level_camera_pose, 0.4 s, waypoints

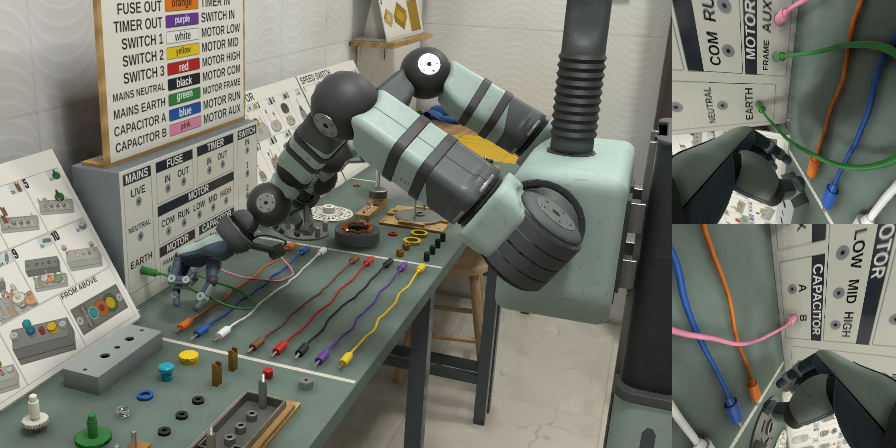R -79 524 1507, 21 81 55, -93 -1 36, 11, tips 13 23 105, 13 56 106, 5 36 62, -8 34 56. L -220 524 1152, -23 81 -54, 92 1 -38, 11, tips 13 -23 104, 12 -56 106, 5 -36 62, -8 -34 56. Base. Camera 566, 1 32 95, 100 -3 0
R480631627521581555407499536011t500500500i500500500m500500500r500500500 L445631538477581446592501462011t500500500i500500500m500500500r500500500 B500500500

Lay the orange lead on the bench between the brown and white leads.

R481639626521581555407499536011 L445639538477581446593501463011
